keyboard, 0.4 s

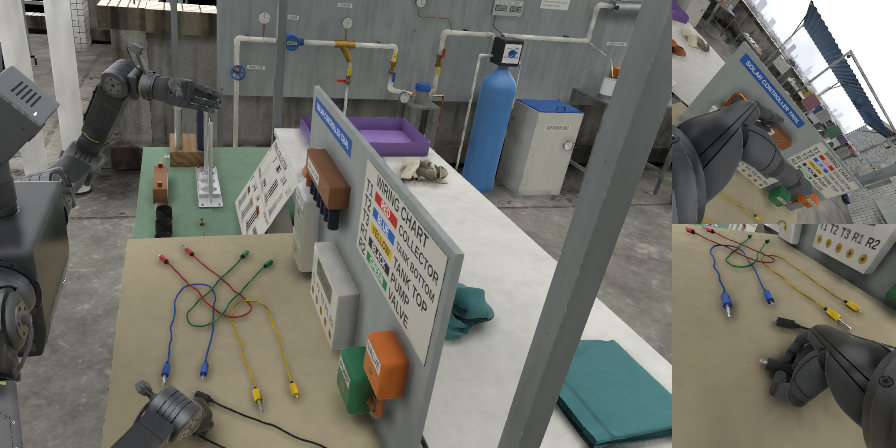R -219 880 790, -42 89 19, 60 11 79, 4, tips 15 26 90, 16 49 90, 5 36 61, -8 34 54, -18 33 49. L -268 348 1230, 68 0 -73, -72 -16 -67, 81, tips 13 10 103, 18 -89 104, 3 -89 105, -11 -90 102, -24 -88 86. Base. Camera 879, 4 46 89, 100 -10 0

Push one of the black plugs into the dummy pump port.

R> d2 r17 w1 e1 j1 x4 thumb -1 -5 3 index -1 5 4 middle 0 0 -3 ring 0 0 -1 little 1 0 -2
